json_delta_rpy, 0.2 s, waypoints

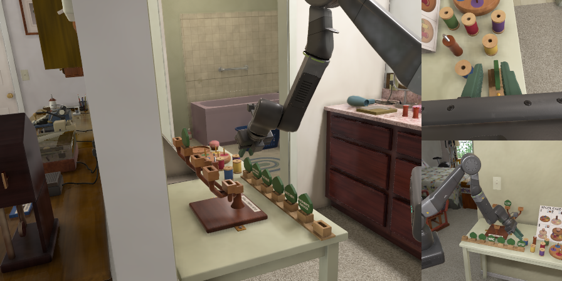R 662 -168 100, 51 -47 -72, -68 -73 0, 27. Base. Camera 220 863 448, 47 -84 -26, -88 -47 -7

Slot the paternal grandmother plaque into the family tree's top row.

{"arm": {"position": {"x": -4.2, "y": -5.2, "z": -29.8}, "rotation": {"roll": 0.1, "pitch": 0.3, "yaw": 0.2}}, "base": {"forward": -0.1, "left": -0.5, "turn_left": 0.0}}
